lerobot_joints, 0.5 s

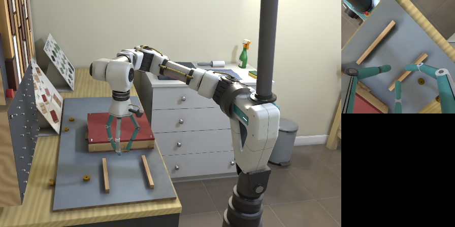R joints 112 39 -90 101 -78 96 -131, 508 -94 138, 0 0 -100, 97 23 0, 38, tips 0 -25 200, 22 13 200, -22 13 200. Torso joints 242. Base. Camera 625 943 784, -25 -87 -43, -97 24 7
{"j1.pos": 111.6, "j2.pos": 39.0, "j3.pos": -89.9, "j4.pos": 100.8, "j5.pos": -78.1, "j6.pos": 96.5, "j7.pos": -130.8, "grip.pos": 22, "thumb_x.pos": 0.0, "thumb_y.pos": -25.2, "thumb_z.pos": 199.8, "index_x.pos": 22.3, "index_y.pos": 12.6, "index_z.pos": 199.7, "middle_x.pos": -22.0, "middle_y.pos": 12.7, "middle_z.pos": 199.6, "t1.pos": 242.4, "forward.pos": 0.0, "left.pos": 0.0, "turn_left.pos": 0.0}

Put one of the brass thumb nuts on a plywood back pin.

{"j1.pos": 110.8, "j2.pos": 37.1, "j3.pos": -90.4, "j4.pos": 94.9, "j5.pos": -79.2, "j6.pos": 96.5, "j7.pos": -133.2, "grip.pos": 22, "thumb_x.pos": 0.0, "thumb_y.pos": -25.3, "thumb_z.pos": 199.8, "index_x.pos": 22.2, "index_y.pos": 12.7, "index_z.pos": 199.7, "middle_x.pos": -21.7, "middle_y.pos": 13.1, "middle_z.pos": 199.7, "t1.pos": 242.3, "forward.pos": 0.0, "left.pos": 0.3, "turn_left.pos": 0.0}
